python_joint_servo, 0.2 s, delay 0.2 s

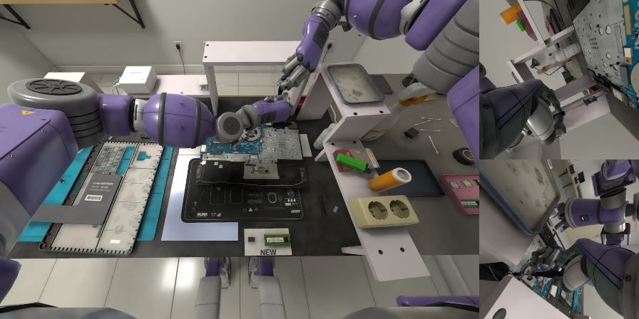R joints 119 24 -95 42 137 -108 -162, 562 -121 203, 7 56 -83, -99 11 -1, 6, tips 16 39 123, 23 62 125, 6 58 124, -10 42 56. L joints 101 23 -108 98 -50 -32 41, 565 -125 141, 94 -29 -15, 29 96 -5, 0, tips 18 -36 107, 21 -54 109, 6 -45 63, -10 -43 55. Torso joints 380. Base. Head 0 63. Camera 164 0 499, 46 0 -89, 0 -100 0
right.servo_j([2.079, 0.417, -1.666, 0.739, 2.396, -1.876, -2.832])
right.gripper.move(0.006)
right.move_thumb(0.016, 0.039, 0.123)
right.move_index(0.023, 0.062, 0.125)
right.move_middle(0.006, 0.058, 0.124)
right.move_ring(-0.010, 0.042, 0.056)
left.servo_j([1.760, 0.403, -1.885, 1.718, -0.865, -0.557, 0.716])
left.gripper.move(0.000)
left.move_thumb(0.018, -0.036, 0.107)
left.move_index(0.021, -0.054, 0.109)
left.move_middle(0.006, -0.045, 0.063)
left.move_ring(-0.010, -0.043, 0.055)
torso.move(0.380)
base.move(0.000, 0.000, 0.000)
head.move(-0.001, 1.099)

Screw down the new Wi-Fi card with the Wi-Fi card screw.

right.servo_j([2.064, 0.552, -1.632, 0.952, 2.416, -1.687, -2.643])
right.gripper.move(0.000)
right.move_thumb(0.018, 0.056, 0.116)
right.move_index(0.022, 0.050, 0.121)
right.move_middle(0.006, 0.052, 0.121)
right.move_ring(-0.010, 0.042, 0.057)
left.servo_j([1.758, 0.402, -1.884, 1.715, -0.868, -0.556, 0.717])
left.gripper.move(0.007)
left.move_thumb(0.017, -0.029, 0.108)
left.move_index(0.018, -0.063, 0.108)
left.move_middle(0.006, -0.045, 0.065)
left.move_ring(-0.010, -0.042, 0.057)
head.move(-0.002, 1.097)
